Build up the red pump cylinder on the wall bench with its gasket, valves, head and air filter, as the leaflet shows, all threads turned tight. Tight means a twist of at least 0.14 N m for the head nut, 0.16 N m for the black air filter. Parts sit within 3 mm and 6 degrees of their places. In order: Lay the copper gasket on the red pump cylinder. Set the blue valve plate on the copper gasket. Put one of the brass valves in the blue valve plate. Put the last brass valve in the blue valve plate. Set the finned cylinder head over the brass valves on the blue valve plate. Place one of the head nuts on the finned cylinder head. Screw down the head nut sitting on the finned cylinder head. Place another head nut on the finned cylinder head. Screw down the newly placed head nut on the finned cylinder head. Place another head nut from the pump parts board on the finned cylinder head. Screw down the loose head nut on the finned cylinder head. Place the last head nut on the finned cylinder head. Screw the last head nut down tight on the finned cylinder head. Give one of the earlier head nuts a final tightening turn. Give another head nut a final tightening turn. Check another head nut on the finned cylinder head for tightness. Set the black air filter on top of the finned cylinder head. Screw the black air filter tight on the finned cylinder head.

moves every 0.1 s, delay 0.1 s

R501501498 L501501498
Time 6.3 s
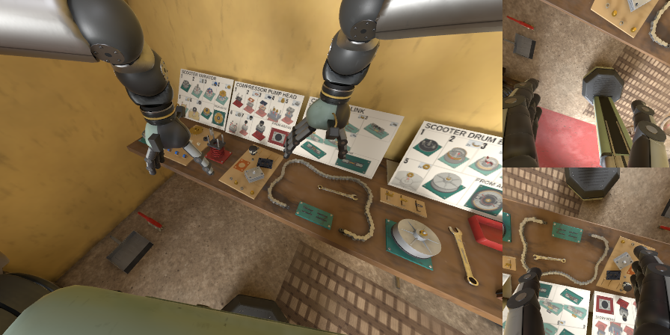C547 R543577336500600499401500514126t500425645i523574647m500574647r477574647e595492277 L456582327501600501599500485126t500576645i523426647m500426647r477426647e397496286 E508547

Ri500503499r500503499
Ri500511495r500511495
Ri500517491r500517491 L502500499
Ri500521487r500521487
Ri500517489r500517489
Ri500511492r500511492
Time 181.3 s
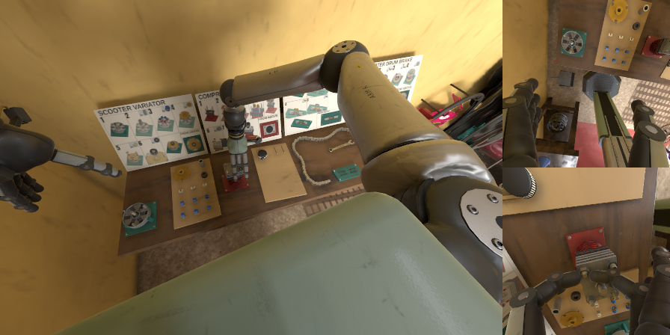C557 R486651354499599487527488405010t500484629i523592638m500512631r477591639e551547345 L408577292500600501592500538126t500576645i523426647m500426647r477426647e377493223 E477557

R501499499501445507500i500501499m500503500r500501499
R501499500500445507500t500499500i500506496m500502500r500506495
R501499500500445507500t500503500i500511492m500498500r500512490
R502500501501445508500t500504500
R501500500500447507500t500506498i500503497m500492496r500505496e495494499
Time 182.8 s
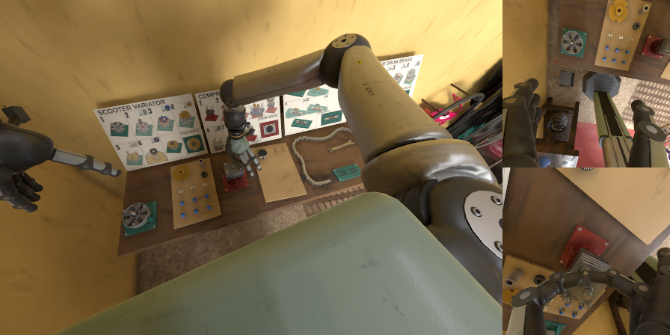C557 R486651355499599487571491430007t500486628i523596635m500511630r477596635e551546345 L408577292500600501592500538126t500576645i523426647m500426647r477426647e377493223 E477557

R500500498500555493500i500494504m500490494r500493504
R501500498499552493500t500505497m500492495r500496502
R501500498499540495500t500502499i500501499m500497498r500502499e499506500
R501499498500525497500t500499500i500504498m500501500r500505497
R501499498500512498500e496498500
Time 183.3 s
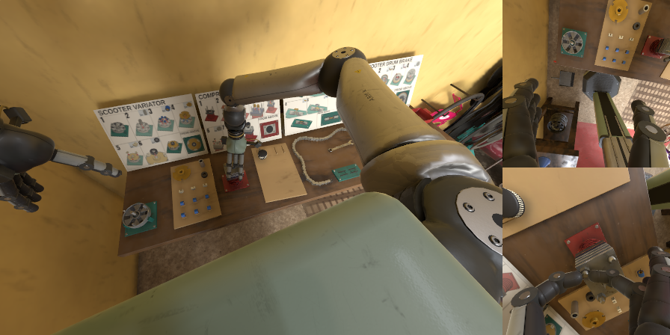C557 R486651355499599487484487402007t500486629i523588640m500510631r477589639e552551345 L408578292500600501592500538126t500576645i523426647m500426647r477426647e377493223 E477557

Rt500499500m500502500
Rt500499500i500501499m500502500
Rt500497500i500502498m500504500
Rt500496500
R501500499500489502500t500497500m500503500r500501499
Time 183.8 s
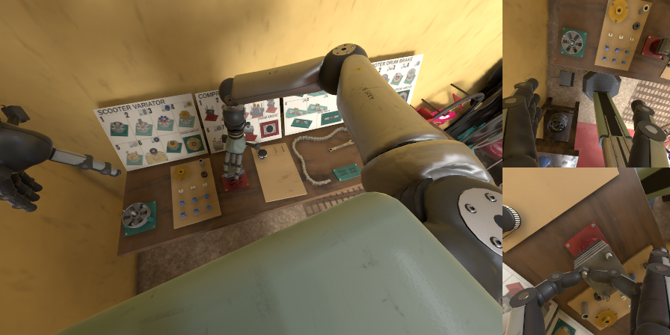C557 R486651355499599487474487404013t500483629i523591639m500513631r477593636e552549345 L408577292500600501592500538126t500576645i523426647m500426647r477426647e378493223 E477557

R501499499500468505500t500499500m500502500r500502498
R502499499501452507500t500501500i500505496r500505497
R501499499501446507500i500506496r500506496e492486499
R501499499501445507500i500513490r500506496
R501499500501445507500r500503497
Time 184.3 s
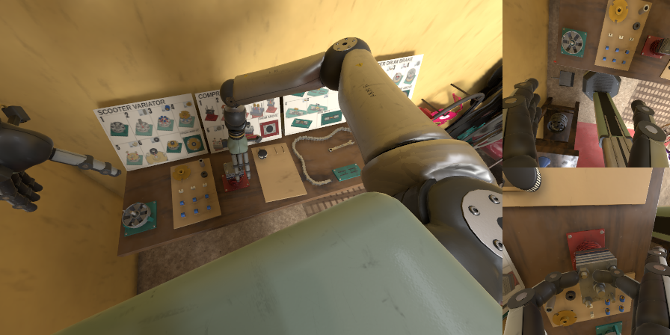C557 R486651354499599487536488407016t500482629i523591639m500516631r477599633e551546345 L408577292500600501592500538126t500576645i523426647m500426647r477426647e377493223 E477557

R502500500500444507500i500508493r500503497
R501499500500445507500
R501499500500445507500t500503500i500503497m500497500e490485498
R501499500501445508500t500505500m500495500e495491499
R501499499501452507500m500495500
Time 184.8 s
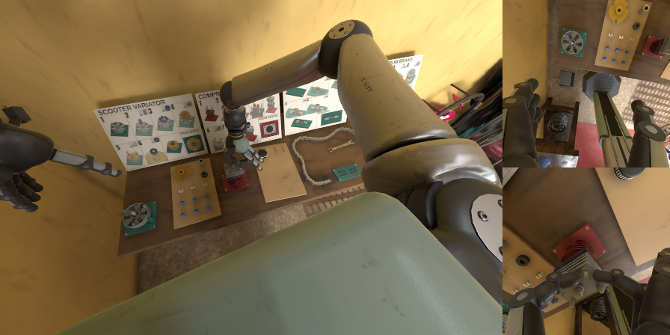C557 R486651355499599486599498485015t500483629i523599632m500515631r477602629e547539344 L408577292500600501592500538126t500576645i523426647m500426647r477426647e377493223 E477557

R501500499500467504500t500501500m500498499
R501500500500491501500t500502498i500502498m500495497r500497503
R501500499500524497500i500501499r500495504
R501500498500547494500t500502499i500500499m500495498r500494505
R501499498500555493500t500503499i500499500m500495498r500496503
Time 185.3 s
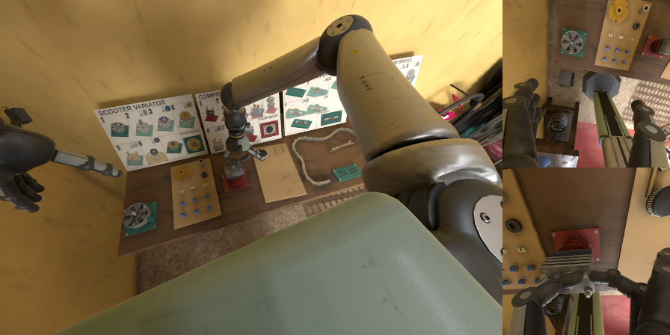C557 R486652355499599487600502507008t500486628i523598633m500511630r477599632e548540345 L408578292500600501592499538126t500576645i523426647m500426647r477426647e377493223 E477557

R501499498500555493500m500494497r500495504
R500500498499556493500t500505498i500501499m500493497r500495504
R500500498499555493500i500502499m500492496r500494504
R500500498500555493500t500506497i500501499m500491495e501510501
R500500498500555493500m500490495r500496503
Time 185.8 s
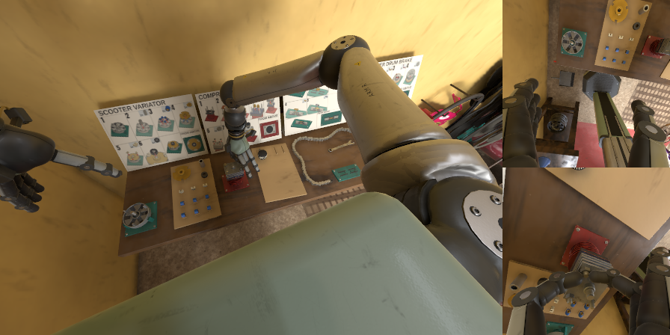C557 R486652355499599487565491425007t500486629i523593637m500511630r477593637e551547345 L408578292500600501592500538126t500576645i523426647m500426647r477426647e377493223 E477557

R500500498499555493500t500507497i500498501m500489494r500494504
R501500498499549494500t500504498i500499501m500494497r500497502
R501500498500534496500t500501500i500501500m500500499r500501499e499502500
R501499497500509499500t500499500m500501500e495489500
R501499497500476503500r500503498
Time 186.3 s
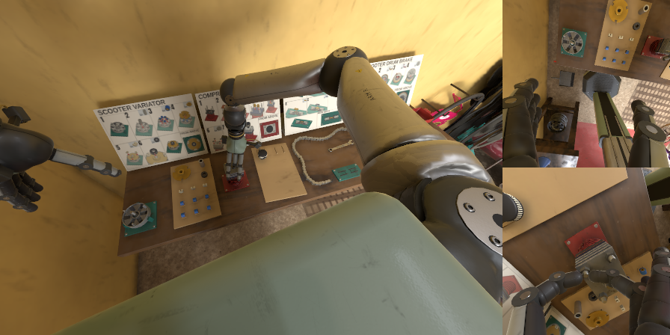C557 R486651355499599487480487403007t500486629i523594637m500511631r477587641e552550345 L408577292500600501592500538126t500576645i523426647m500426647r477426647e377493223 E477557

R501500498500453506500t500499499m500502500
R501499498500444507500t500499499m500502500
R501499499501443507500t500497499m500504500
R501499499501445507500m500503500
R501499500501445507500t500498500i500503497m500503500r500503498
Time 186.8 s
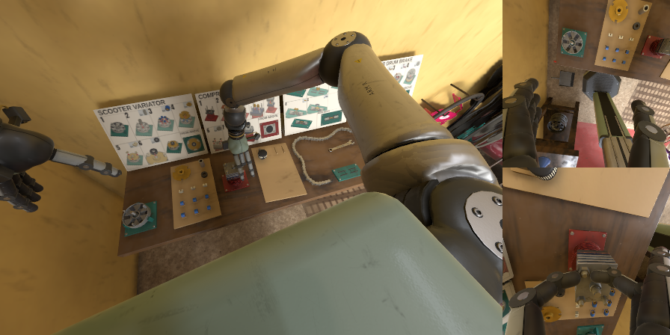C557 R486651354499599487554489417012t500483628i523593637m500513631r477590639e550544345 L408577292500600501592500538126t500576645i523426647m500426647r477426647e377493223 E477557

R501499500500444507500t500500501i500504497r500508494
R501500500500445507500t500504501i500510492m500496500r500512491
R501500500500446508500t500506501m500495500r500510492e495494499
R501499500501452507500t500503500m500498500
R501500500501467505500t500503498i500502498m500496497r500500499e498501500
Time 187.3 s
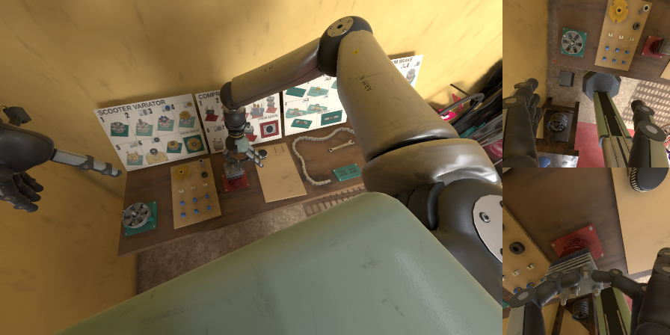C557 R486652355499599486600501505011t500484629i523599632m500513631r477601630e547538344 L408577292500600501592500538126t500576645i523426647m500426647r477426647e378493223 E477557

R501500499500491501500t500503498i500499500m500495497r500499501e501510501
R501500499500524497500i500498501r500499501
R501499499500547494500
R501499498499555493500t500503499i500501499m500495498r500499500
R501500498499555493500t500504498i500502499m500494497r500498501
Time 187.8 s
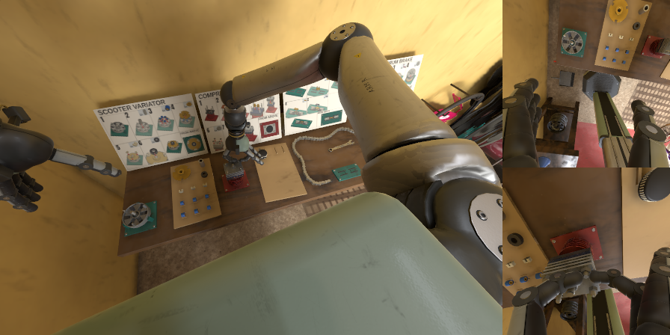C557 R486651355499599487600501497007t500486628i523596635m500512630r477599632e549541345 L408577292500600501592499538126t500576645i523426647m500426647r477426647e378493223 E477557

R501500498500555493500i500502499m500493497r500498501e502511501
R501500498500555493500t500505497i500501499m500492496r500494504
R500500498499556493500t500506497i500499501m500491495
R500500498499555493500t500507497i500498501m500490495r500494504
R500500498499555493500t500507496i500499501m500489494r500495504e498505500
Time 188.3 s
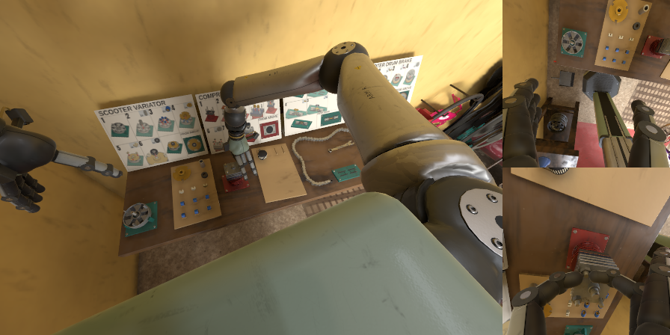C557 R486652355499599487538488408007t500486628i523594636m500511630r477592637e552551345 L408578292500600501592499538126t500576645i523426647m500426647r477426647e377493223 E477557

R500500497499549494500t500504498m500494497r500498501e497499501
R500500497500533495500t500501500i500501500m500499500r500502499
R501499497500508498500t500499500m500501500r500503498
R501499497500476503500r500503498
R501500498500452506500t500499500m500502500
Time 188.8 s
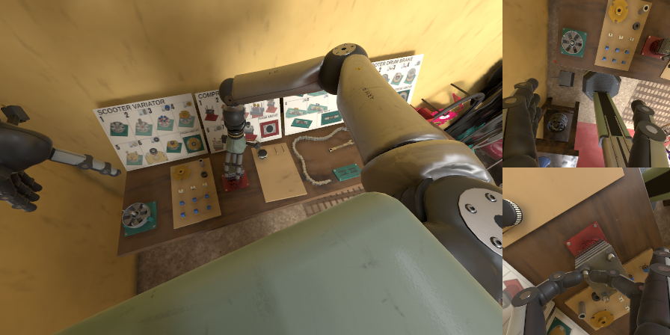C557 R486651355499599487481487403008t500486629i523594637m500511630r477592638e552549345 L408577292500600501592500538126t500576645i523426647m500426647r477426647e378493223 E477557

R501500498500445507500t500499500m500502500e493488500
R501499499500444507500t500497499m500503500
R501499499501444508500
R501499499501445508500i500503498m500502500r500502499
R501499500500445507500t500500501i500506495m500502500r500506496e492485499
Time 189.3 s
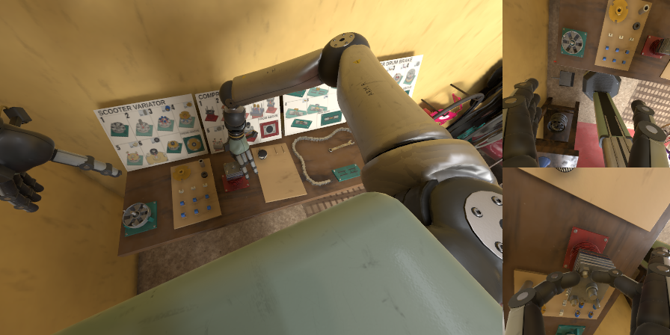C557 R486652355499599487571491430014t500483628i523593637m500514630r477593637e550544345 L408578292500600501592500538126t500576645i523426647m500426647r477426647e377493223 E477557

R501499501500445507500t500504501i500510492m500497500r500509493
R501499501501445507500t500506501m500495500e494493499
R501500499501456506500t500502499i500505496m500498499
R501499500500477503500t500507496i500499501m500490494r500498501
R500499500500494501500t500503498i500497503m500494497r500495504
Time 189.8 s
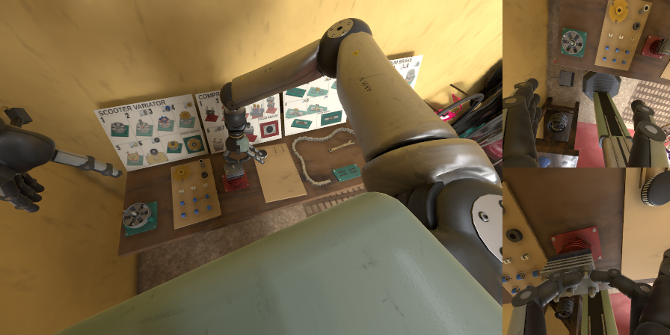C557 R486652355499599487598503520009t500486629i523602630m500512630r477602630e547539344 L408578292500600501592499538126t500576645i523426647m500426647r477426647e377493223 E477557

Rt500502499i500496503m500496498r500494505
Rt500502499i500497502m500495498
R501500499500507499500t500504498i500498502m500494497r500496503
R501500498500522497500i500495504m500493497r500496503
R502500498500536496500t500505498i500494504m500492496r500496503
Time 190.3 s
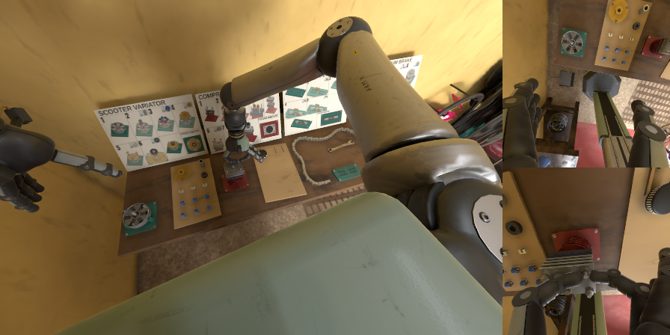C557 R486652355499599487598503517007t500487628i523598633m500512630r477595636e547539344 L408578292500600501592500538126t500576645i523426647m500426647r477426647e377493223 E477557

R502500498500547494500i500496503m500491496r500496503
R502500498499553493500t500506497i500497502m500490495
R501500497499556493500i500495503m500489494r500497502
R501500497500555493500t500507496m500488493r500497502
R501500497499554493500t500508496i500494504r500496502
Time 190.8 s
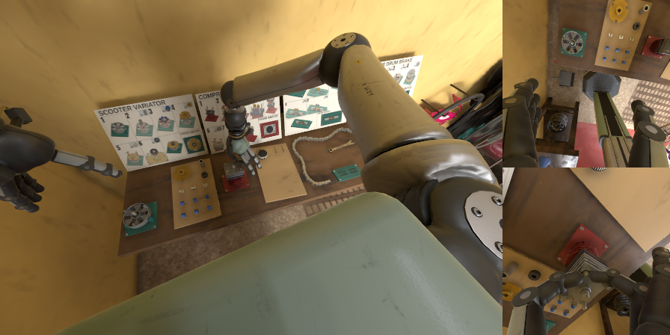C557 R486652355499599487579493439007t500487628i523591638m500511630r477590639e551545345 L408578292500600501592499538126t500576645i523426647m500426647r477426647e377493223 E477557

R501500497499554493500i500493504r500496503
R501500497499555493500t500507496i500493504m500489493r500495503e499507501
R501500497499549494500t500504498i500498501m500494496r500498501e497499501
R501500497500534495500t500501500i500504498m500499500r500501499
R501499497500509498500t500499500i500505497m500501500
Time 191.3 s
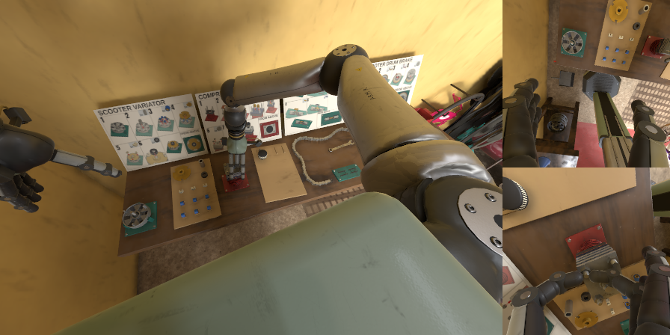C557 R486652355499599487491487401007t500486629i523583643m500511631r477584643e552549345 L408578291500600501592500538126t500576645i523426647m500426647r477426647e377493223 E477557

R501499497500476503500r500503498
R501500498500452506500t500499499m500502500
R501500498500445507500t500499499m500502500e493486500
R500499498500445507500t500497499m500504500
R501499499500444507500m500503500
